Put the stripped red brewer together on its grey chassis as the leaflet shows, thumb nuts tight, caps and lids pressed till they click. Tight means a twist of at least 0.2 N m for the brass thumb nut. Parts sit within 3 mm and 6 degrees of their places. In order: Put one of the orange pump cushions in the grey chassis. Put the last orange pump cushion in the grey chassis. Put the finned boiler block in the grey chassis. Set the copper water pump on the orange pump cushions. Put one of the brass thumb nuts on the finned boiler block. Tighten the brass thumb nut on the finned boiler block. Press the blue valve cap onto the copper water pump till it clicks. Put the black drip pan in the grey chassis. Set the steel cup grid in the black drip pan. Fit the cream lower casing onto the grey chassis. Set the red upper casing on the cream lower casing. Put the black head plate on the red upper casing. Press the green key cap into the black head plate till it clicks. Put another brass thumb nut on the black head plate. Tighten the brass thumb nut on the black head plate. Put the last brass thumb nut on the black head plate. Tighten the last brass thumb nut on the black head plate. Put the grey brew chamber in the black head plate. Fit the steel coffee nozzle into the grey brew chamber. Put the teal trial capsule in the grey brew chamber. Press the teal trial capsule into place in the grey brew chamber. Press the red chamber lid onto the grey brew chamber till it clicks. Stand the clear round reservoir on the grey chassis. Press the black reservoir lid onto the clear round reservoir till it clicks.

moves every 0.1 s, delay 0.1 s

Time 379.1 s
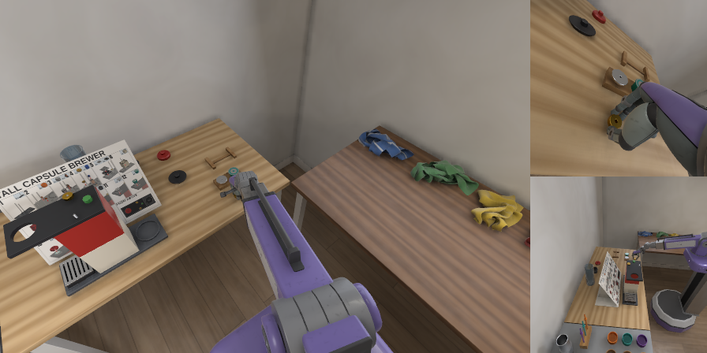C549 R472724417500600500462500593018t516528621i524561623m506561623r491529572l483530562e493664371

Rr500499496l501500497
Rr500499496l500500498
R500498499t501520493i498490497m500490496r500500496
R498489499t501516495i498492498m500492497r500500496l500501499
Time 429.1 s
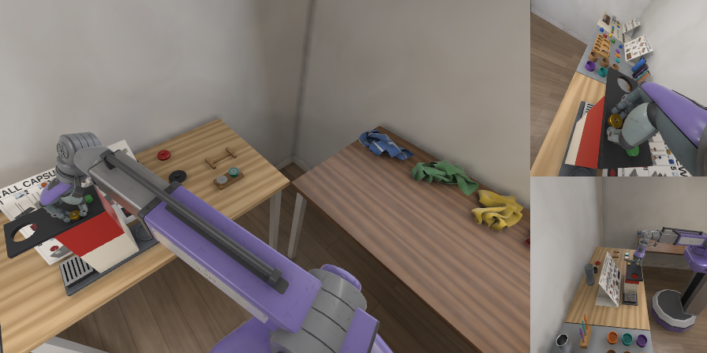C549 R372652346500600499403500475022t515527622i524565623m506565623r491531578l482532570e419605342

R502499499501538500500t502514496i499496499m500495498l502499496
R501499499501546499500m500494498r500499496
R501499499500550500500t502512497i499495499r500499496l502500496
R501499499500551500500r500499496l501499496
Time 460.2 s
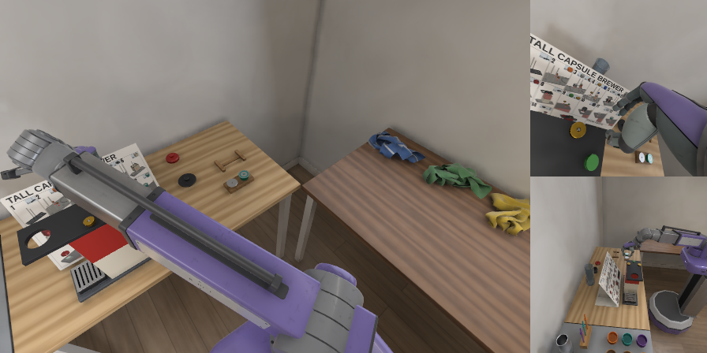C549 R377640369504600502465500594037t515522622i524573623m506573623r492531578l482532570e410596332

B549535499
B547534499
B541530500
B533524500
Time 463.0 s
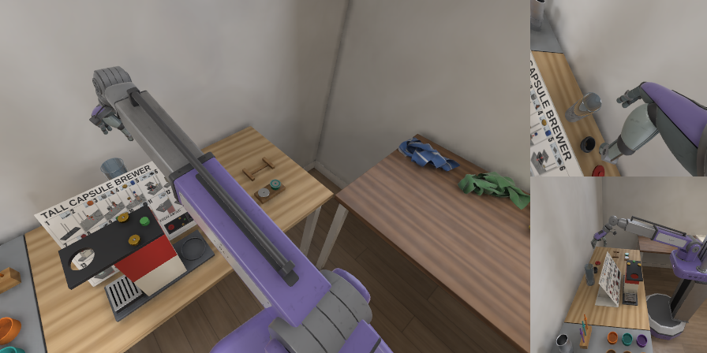C549 R387635412505599513406500535080t515500622i524595622m506595623r492531578l482532570e429590381

R510532532502481500500
R509539531502482500500
R509544531502482500500
R509544531502482500500
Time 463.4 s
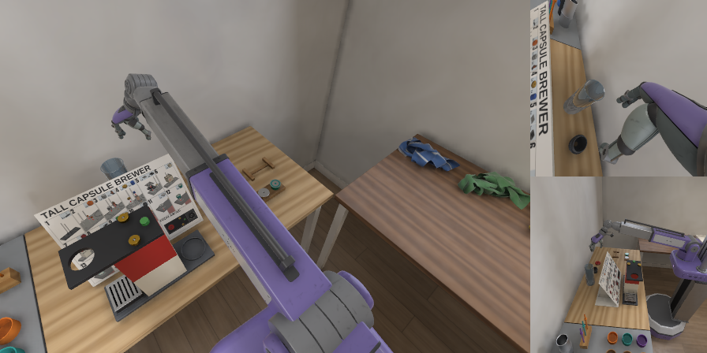C549 R390648424502599516401500511080t515500622i524595622m506595623r492531578l482532570e432600394

R509544530502482500500
R509545528502484501500
R507548520501488501500
R505552514501492500500
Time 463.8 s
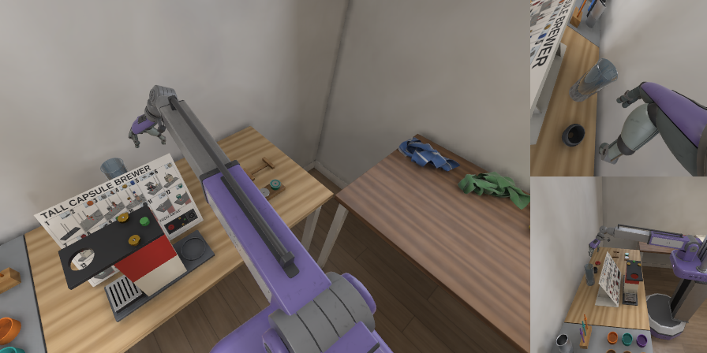C549 R393668436497598519401500486080t515500622i524595622m506595623r492531578l482532570e435616411

R503553508501495500500
R503553505501497500500
R503550503
R502546501500499500500
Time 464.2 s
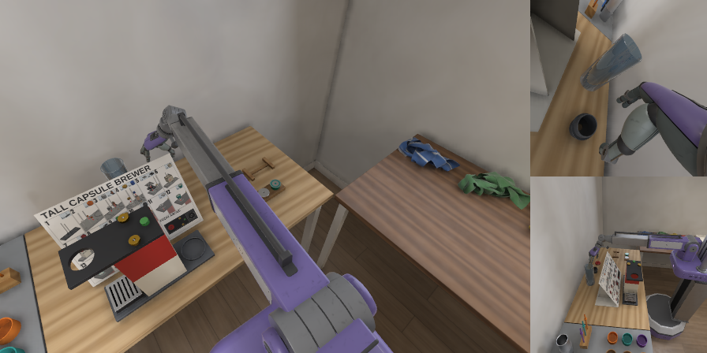C549 R394694440496598519402500479080t515500622i524595622m506595623r492531578l482532570e436641418

R501536499
R501526499
R501513499
hold
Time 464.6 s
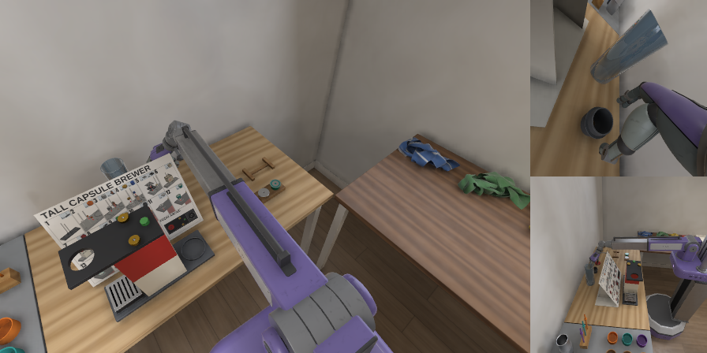C549 R394706440496598519402500479080t515500622i524595622m506595623r492531578l482532570e436652418

hold
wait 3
R500498500
hold
hold
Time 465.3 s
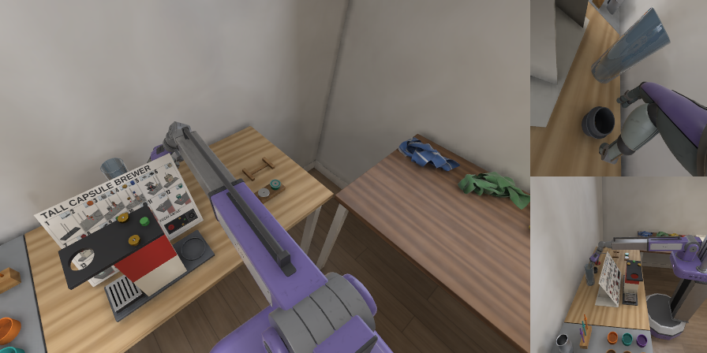C549 R394706440496598519402500479080t515500622i524595622m506595623r492531578l482532570e436652418

R501499499
hold
R501501499t500502500i500498500m500498500
R500509498t500505500i500495501m500494500
R500517497t500508500i500492501m500491500
R500518497t500510500i500490501m500490500
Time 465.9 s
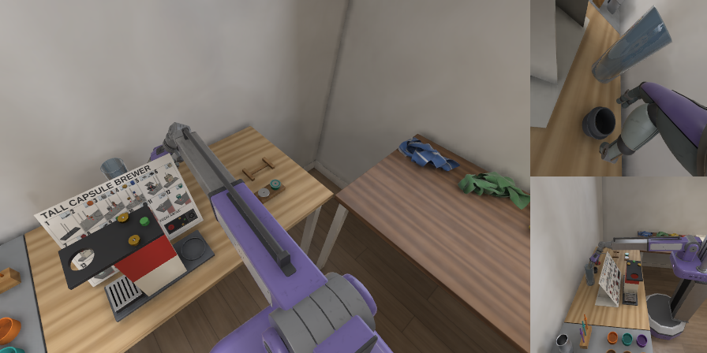C549 R394709439496598519402500479073t515503622i524592622m506591623r492531578l482532570e435656418

R501514498t500510500i500490500m500490500
R501509499t500508500i500490500m500489500
R501505500t500506500i500494500m500495500
Rt500497500i500498500m500500499
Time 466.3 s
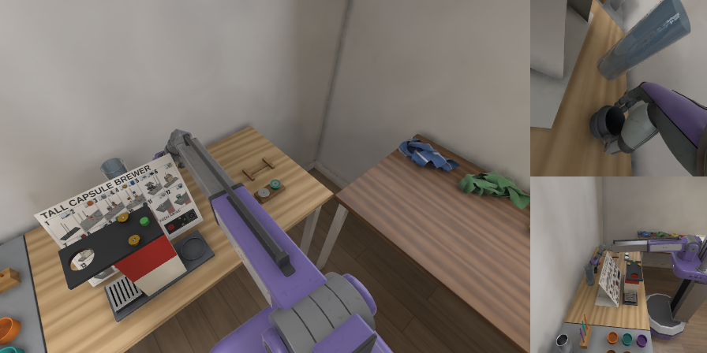C549 R393715439496598519402500479052t515513622i524580623m506580623r492531578l482532570e435660418

Rt501507499i499494500m500495499r500500498l501500499
Rt502519497i499488500m500489498r500499496l501499496
Rt502528494i499485499m500486497r500499496l502499496
Rr500499496l502499496
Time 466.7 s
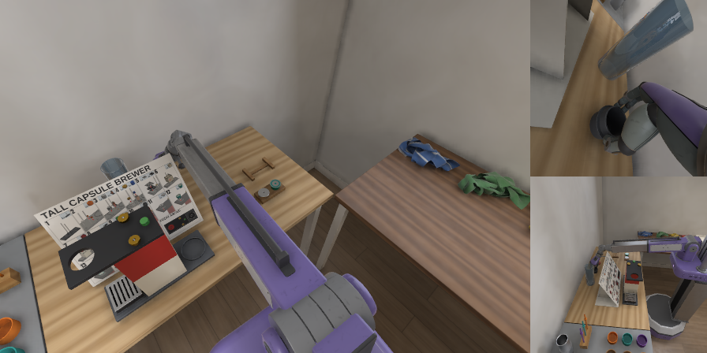C549 R393715439496598519402500479050t515513622i524579623m506578622r492531575l482532567e435660418

Rt502530492i498482497m499483496r500499496l501500496
Rr500499496l501499496
Rr500499496l501499496
Rr500499496l501500496
Rr500499496
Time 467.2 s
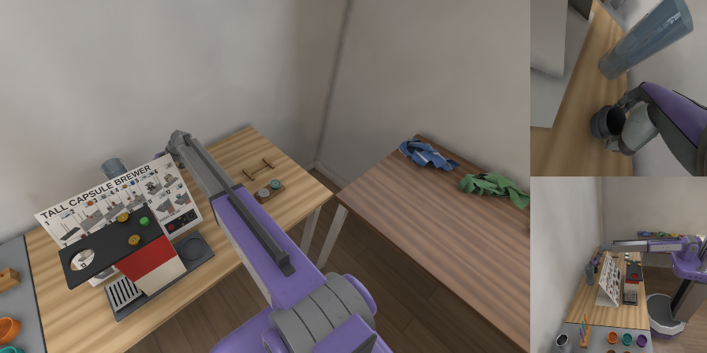C549 R394715439496598519402500479049t515514622i524578623m506578623r492529569l484530560e435660418

R502498500r500499496l500500498
R503490501r500500496l500500498
R506480502
R510471502500501500500
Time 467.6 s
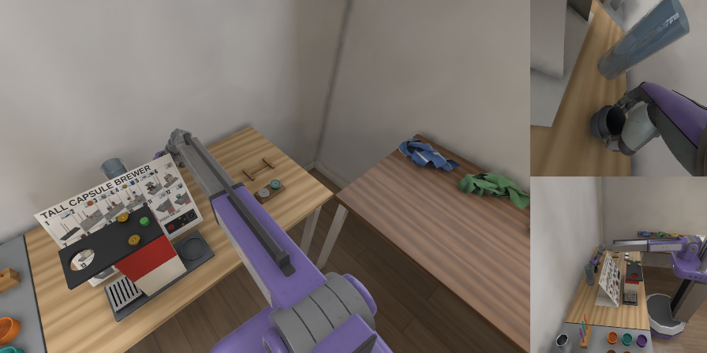C549 R394713439496598519402500479049t515514622i524578623m506578623r492528566l483531557e436659418

R513466502r500500497
R509457497500502501500
R503449492500503501500
R500446488500503500500
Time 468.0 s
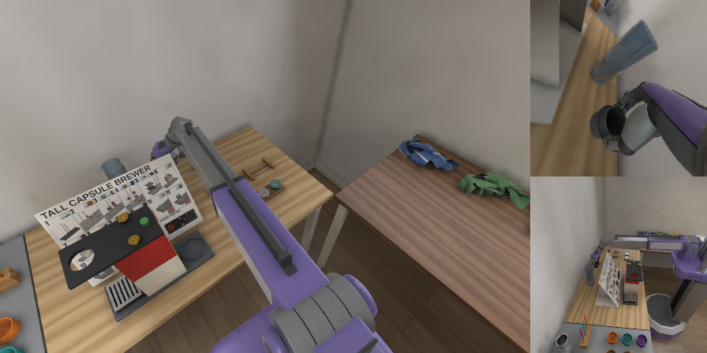C549 R398694438496598519402499482049t515514622i524578623m506578623r492528564l483531556e440641415

R499446486500503499500
R499446482500504500500
R500448479500505500500
R500450476500506500500
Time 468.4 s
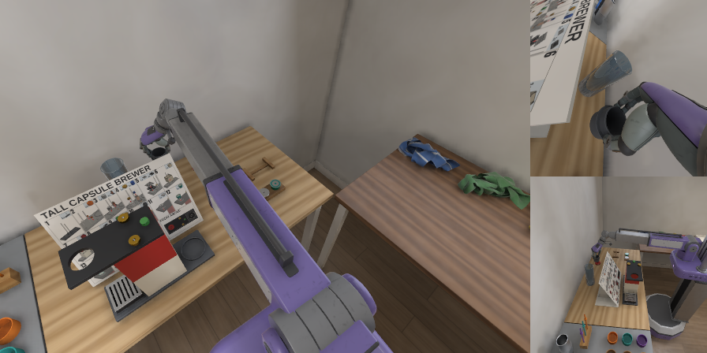C549 R397674432497598520401500487049t515514622i524578623m506578623r492528564l483531556e439626410

R499450475500506500500
R498450473500507500500
R499452471499507500500
R498458465499508500500
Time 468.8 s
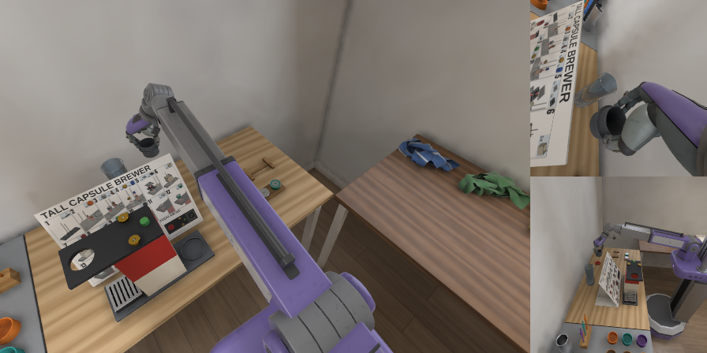C549 R396653421499598520400500497049t515514622i524578623m506578623r492528564l483531556e439608397

R498463459500510500500
R497474452500512500500
R497484448500513500500
R497491446500514500500
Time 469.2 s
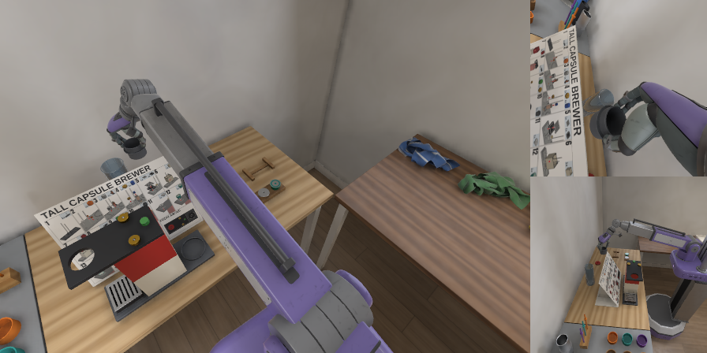C549 R395640403503598520401500513049t515514622i524578623m506578623r492528564l483531556e438596378

R497494445500514500500
R497495444500514500500
R497495444499514500500
R497495445499514500500
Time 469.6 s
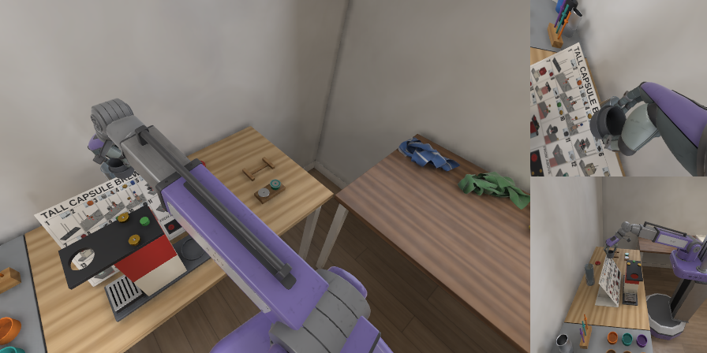C549 R393638380507598519406500533049t515514622i524578623m506578623r492528564l483531556e437594352

R497495446499513500500
R497495445500513500500
R497496445500514500500
R497497446499514500500
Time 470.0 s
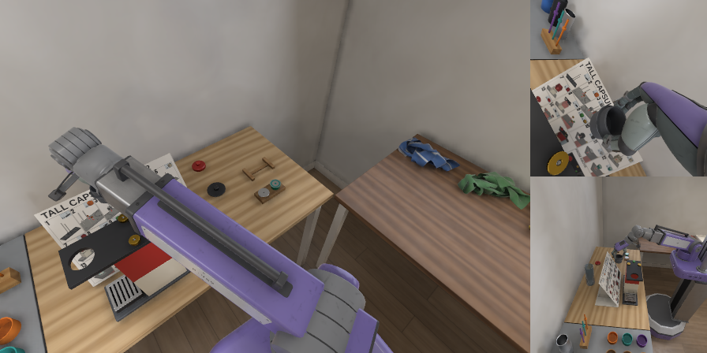C549 R391636353510598517416499554049t515514622i524578623m506578623r492528564l483531556e433593321

R497497446499514500500
R497498445499514500500
R497500446499514500500
R497503450499513499500
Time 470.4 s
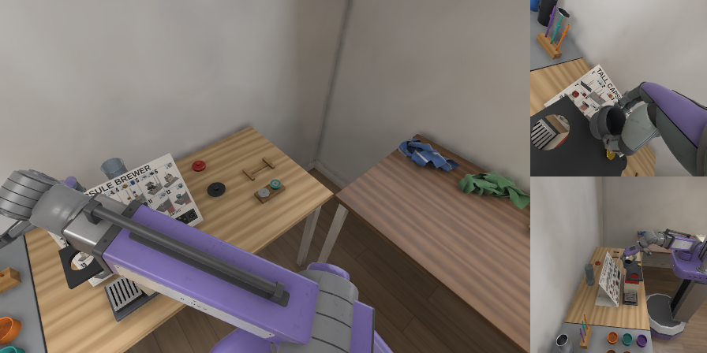C549 R390636330513598514429499570049t515514622i524578623m506578623r492528564l483531556e429593300

R497506456499511499500
R498511470499507500500
R500515484499504500500
R500511495
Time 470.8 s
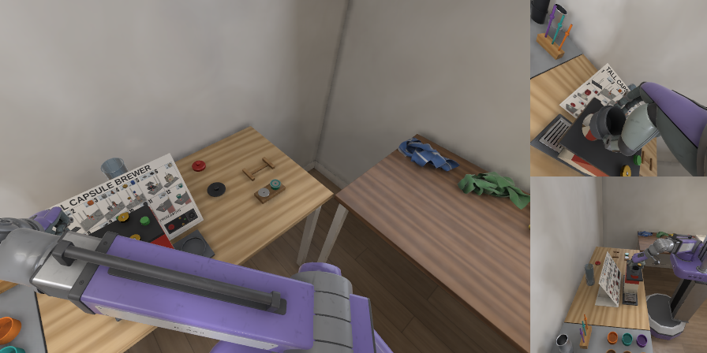C549 R388639317515598513438499578049t515514622i524578623m506578623r492528564l483531556e426595288

hold
hold
R501499500
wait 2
R502500501
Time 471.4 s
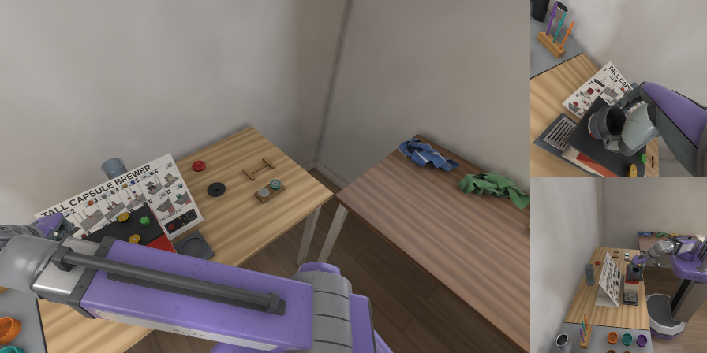C549 R388641316515598512438500579049t515514622i524578623m506578623r492528564l483531556e425597287

hold
hold
hold
R501501502500500499500
R500502504501500499500
